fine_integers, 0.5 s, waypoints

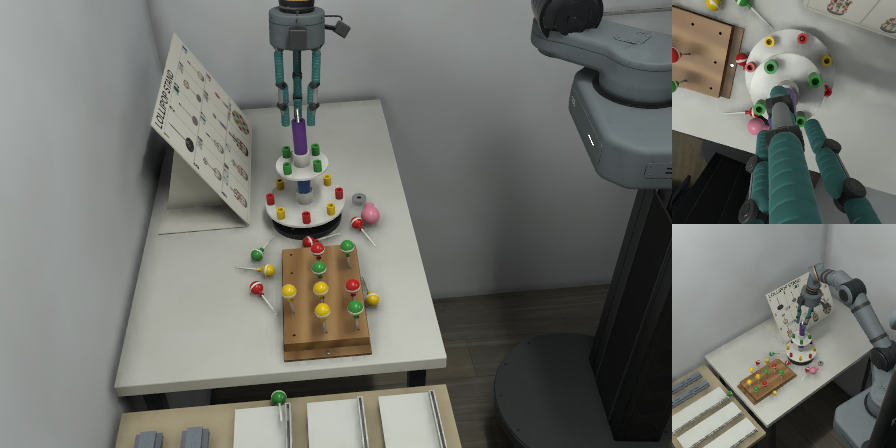R 664 -51 246, 5 17 -98, 92 -39 -2, 40. Base. Camera 512 1086 906, 6 -77 -63, -100 -4 -4
66446,-5140,24607,-25195,-16585,-2105,3956,0,0,0

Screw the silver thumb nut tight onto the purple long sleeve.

65105,-12084,21783,-23815,-19293,-1578,4998,-2,3,4
